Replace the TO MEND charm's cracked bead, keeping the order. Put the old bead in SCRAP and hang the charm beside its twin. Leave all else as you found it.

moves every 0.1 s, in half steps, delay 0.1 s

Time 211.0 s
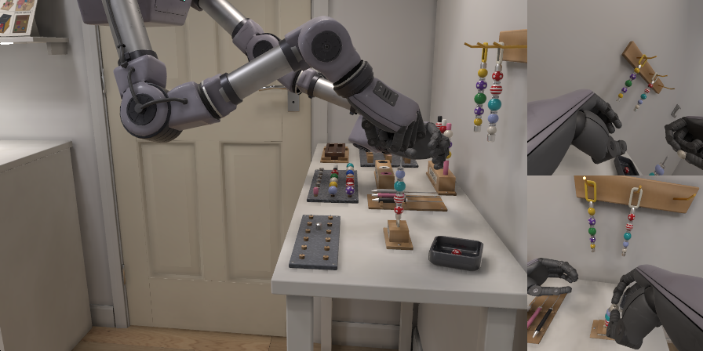C515 R555544450512589543591507460001t515535608i522557609m505543568r488541561l473538555e453527462 L573549475483519403407529522021t515471625i522435626m505435625r488435622l468435609e503505565

hold
hold
R500500500
hold
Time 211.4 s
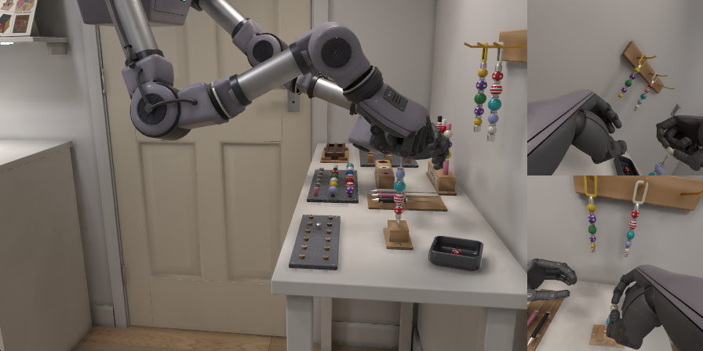C515 R557546451512590543591507460001t515535608i522557609m505543568r488541561l473538555e454527463 L573550475483519403407529522021t515471625i522435626m505435625r488435622l468435609e503505565

hold
R500502500
R500504500
R500506500
R500508500
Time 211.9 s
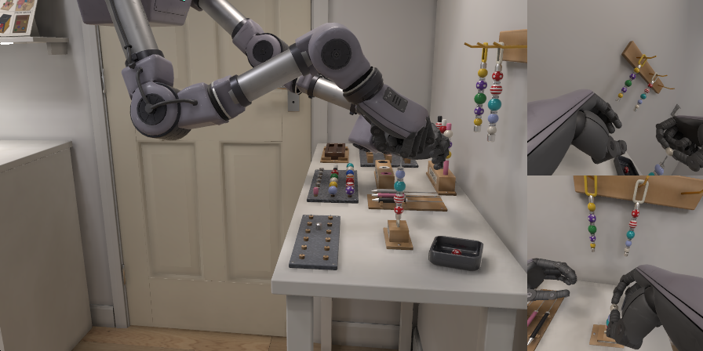C515 R557546451512590543591507460001t515535608i522557609m505543568r488541561l473538555e454527464 L573549475483519403407529522021t515471625i522435626m505435625r488435622l468435609e503505565

R500514500
R500518500
R500518500
R500518500
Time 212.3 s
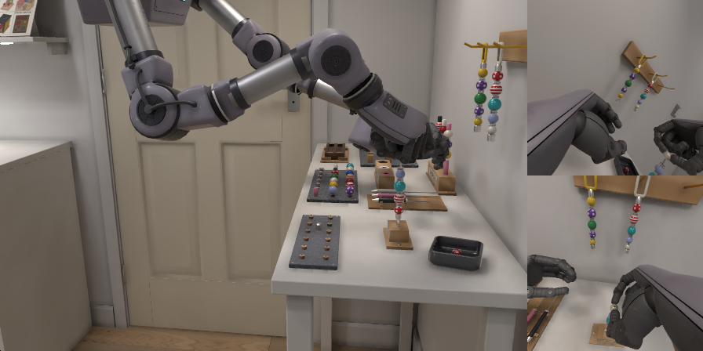C515 R557549451512590543591507460001t515535608i522557609m505543568r488541561l473538555e454528464 L573550475483519403407529522021t515471625i522435626m505435625r488435622l468435609e503505565

R500512500
hold
R500500500498502501500
hold
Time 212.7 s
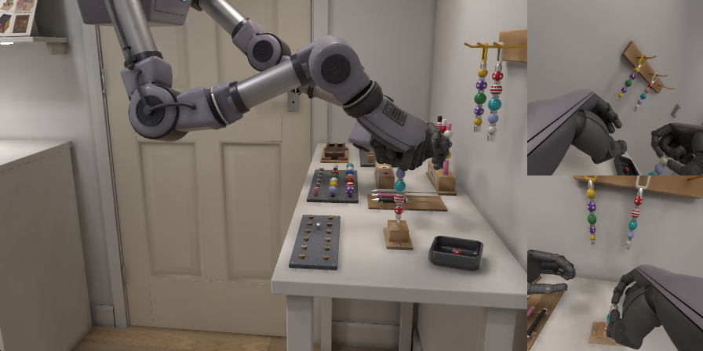C515 R557551451512590543591507459001t515535608i522557609m505543568r488541561l473538555e454528465 L573549475483519403407529522021t515471625i522435626m505435625r488435622l468435609e503505565

R500500500500500500500
hold
hold
hold
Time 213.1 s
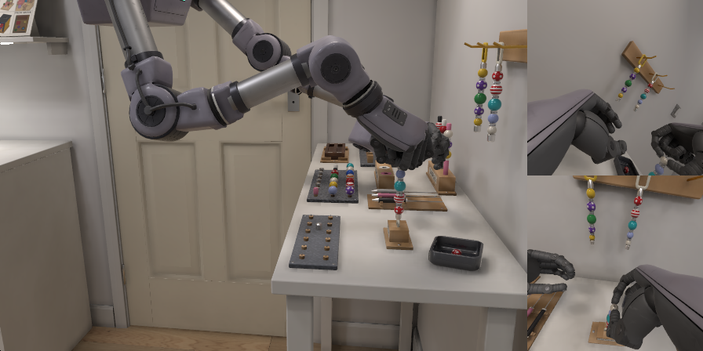C515 R557551451512590542591507459001t515535608i522557609m505543568r488541561l473538555e454528465 L573549475483519403407529522021t515471625i522435626m505435625r488435622l468435609e503505565

Rt501502499i500498499
Rt500501500i500499500
Rt500499500i500501500
hold
Rt500499500i500501500
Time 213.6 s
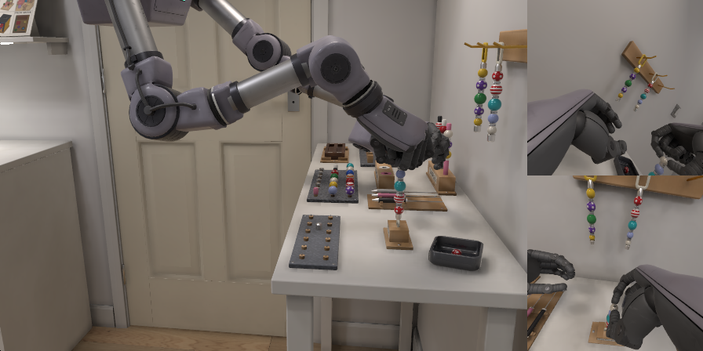C515 R557551451512590542591507459002t515534608i522558610m505543568r488541561l473538555e454528465 L573549475483519403407529522021t515471625i522435626m505435625r488435622l468435609e503505565

Rt500499500i500501500
Rt500497500i500503500
hold
Rm500500502r500499502l500500501
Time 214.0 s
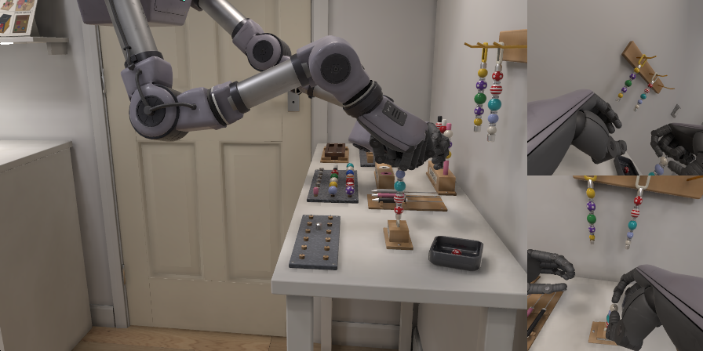C515 R557551451512590542591507459006t515531608i522561610m505543568r488541561l473538555e454528465 L573550475483519403407529522021t515471625i522435626m505435625r488435622l468435609e503505565

Ri500501500m500500504r500499503l500499503
R499500498m500500504r500499504l500499503
R496498484m500500503r500500503l500499503
R491496469m500500502r500500502
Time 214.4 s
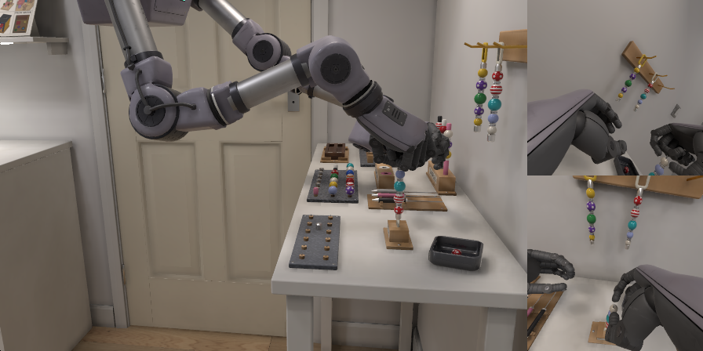C515 R556551450512590542591507459007t515530608i522562610m505543573r489540565l473537559e453528463 L573550475483519403407529522021t515471625i522435626m505435625r488435622l468435609e503505565

R471496465498500501500l500500501
R451498474496500500500t501501500r500500501
R428508492486500503500i500499500
R421520512474500507500t500501500
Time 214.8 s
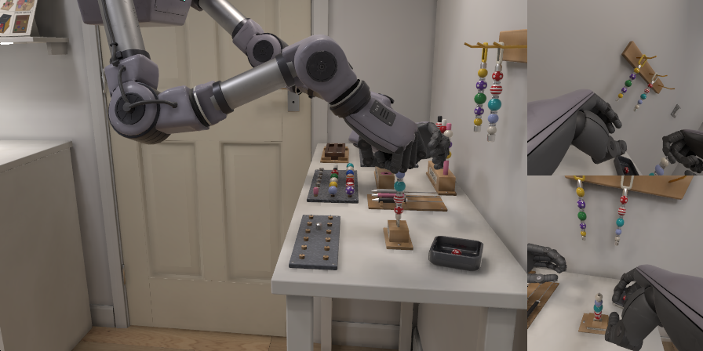C515 R544552444511593535591505458006t516531608i522561610m505543574r489540566l473537560e443528457 L573549474483519403407529522021t515471625i522435626m505435625r488435622l468435609e503505565

R423540526469498509500
R433556532469498509500
R440562533469500509500
R439564534469500509500
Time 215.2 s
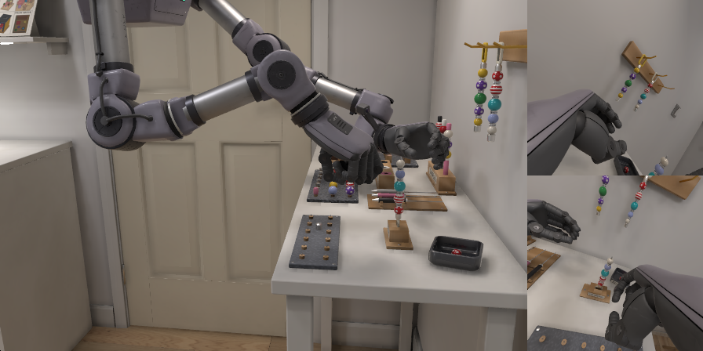C515 R531562449505599515591502458005t515531608i522561610m505543574r489540566l473537560e431534474 L573549475483519403407529522021t515471625i522435626m505435625r488435622l468435609e503505565

R444560531473498509500
R455554526479498506500
R472546519
R487538514496500502500
